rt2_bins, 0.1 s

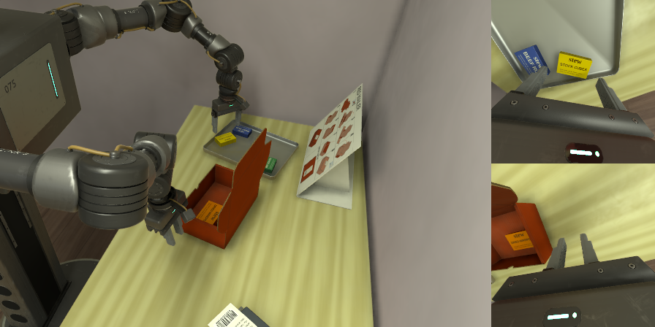R 465 -80 132, 16 4 -99, -31 -95 -9, 28. L 504 523 79, 0 1 -100, -75 -67 0, 93. Base. Camera 661 -691 917, -4 77 -64, 99 12 8

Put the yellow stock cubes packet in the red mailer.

0 128 128 128 128 128 128 190 128 128 123 128 128 128 39 128 128 128
